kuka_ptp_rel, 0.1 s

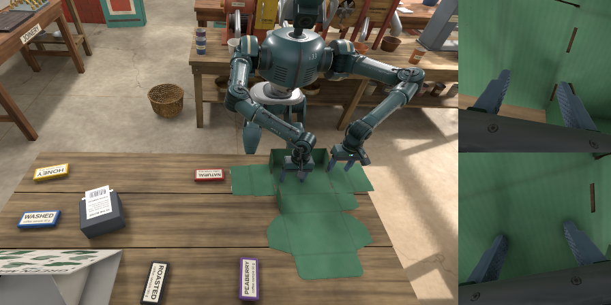R joints 88 11 -100 69 92 -79 56, 533 -34 15, 1 0 -100, 3 -100 0, 74. L joints 104 34 -117 93 -79 70 -123, 494 163 42, 2 -1 -100, 4 -100 1, 62. Torso joints 313. Base. Camera 1143 -340 828, -68 5 -73, 2 100 5

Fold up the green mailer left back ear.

R: PTP_REL {A1 0.03, A2 -0.04, A3 0.02, A4 -0.06, A5 0.04, A6 -0.06, A7 -0.03}
R: GRIP(74.0)
L: PTP_REL {A1 -0.71, A2 -0.38, A3 0.55, A4 -3.39, A5 -1.23, A6 -1.95, A7 -1.82}
